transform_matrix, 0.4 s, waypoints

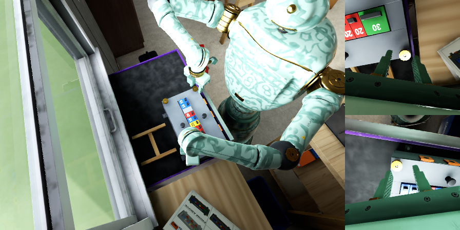R 328 -144 128, -1 1 -100, -9 100 1, 43. L 556 83 121, -2 1 -100, 66 75 -1, 43. Base. Camera 676 194 907, -20 -35 -91, -77 63 -8
right matrix: -0.996 -0.089 -0.008 0.328 -0.089 0.996 0.014 -0.144 0.007 0.014 -1.000 0.128; gripper: 0.043
left matrix: -0.752 0.659 -0.020 0.556 0.659 0.752 0.006 0.083 0.019 -0.009 -1.000 0.121; gripper: 0.043
base: 0.000 0.000 0.000

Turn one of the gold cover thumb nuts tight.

right matrix: -0.968 -0.252 0.000 0.325 -0.252 0.968 0.006 -0.157 -0.002 0.006 -1.000 0.128
left matrix: -0.756 0.655 -0.009 0.557 0.655 0.756 0.007 0.084 0.011 -0.001 -1.000 0.122
